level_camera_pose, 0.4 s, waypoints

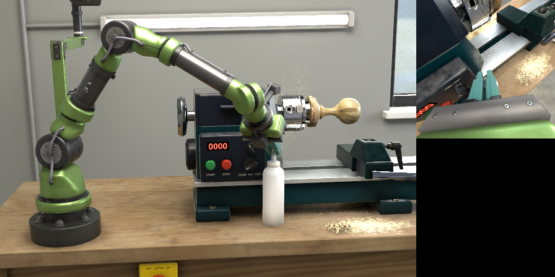R 154 309 1323, 33 66 68, 90 0 -44, 9. Camera 509, 0 21 98, 100 2 0
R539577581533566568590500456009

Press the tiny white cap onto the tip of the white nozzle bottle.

R539578581533566568590500456000
